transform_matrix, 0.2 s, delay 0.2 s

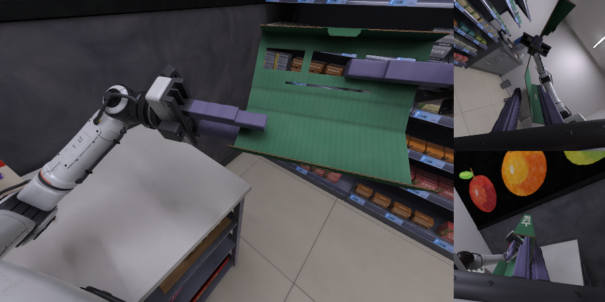R 473 -62 429, 0 100 -1, 85 0 -53, 1. L 386 57 351, 0 -100 0, -38 0 93, 34. Base. Head 19 42. Camera 149 27 517, 70 24 -67, 33 -95 0
right matrix: 0.528 0.849 0.001 0.473 0.005 -0.004 1.000 -0.062 0.849 -0.528 -0.006 0.429; gripper: 0.001
left matrix: 0.927 -0.376 0.002 0.386 0.001 -0.003 -1.000 0.057 0.376 0.927 -0.002 0.351; gripper: 0.034
base: 0.000 0.000 0.000
head: 0.333 0.731

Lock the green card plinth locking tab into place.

right matrix: 0.528 0.849 0.001 0.473 0.004 -0.004 1.000 -0.062 0.849 -0.528 -0.006 0.429; gripper: 0.000
left matrix: 0.927 -0.375 0.003 0.386 0.002 -0.003 -1.000 0.057 0.375 0.927 -0.002 0.351; gripper: 0.000
